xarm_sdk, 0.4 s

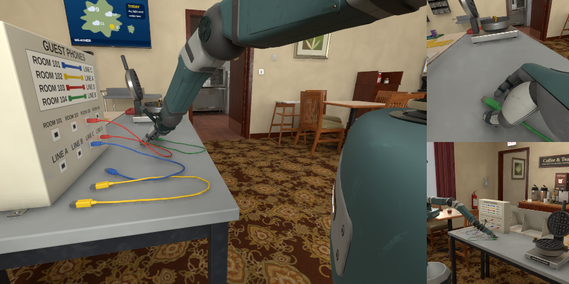R 856 -252 793, 67 32 -67, 43 -90 0, 20, tips 15 22 124, 15 71 126, 7 44 74. Base. Camera 153 235 1023, 56 -78 -28, -81 -59 0
arm.set_servo_cartesian([856.1, -252.0, 793.3, -179.8, -48.0, 25.1])
arm.set_gripper_position(179)
arm.move_thumb(15.2, 22.2, 124.1)
arm.move_index(15.3, 71.2, 125.5)
arm.move_middle(6.7, 43.7, 73.8)
base.move(0.0, 0.0, 0.0)

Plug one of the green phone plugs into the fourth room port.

arm.set_servo_cartesian([856.1, -252.4, 793.4, -179.8, -48.0, 25.1])
arm.set_gripper_position(93)
arm.move_thumb(15.5, 28.7, 124.1)
arm.move_index(15.4, 62.0, 125.6)
arm.move_middle(6.6, 43.8, 74.0)
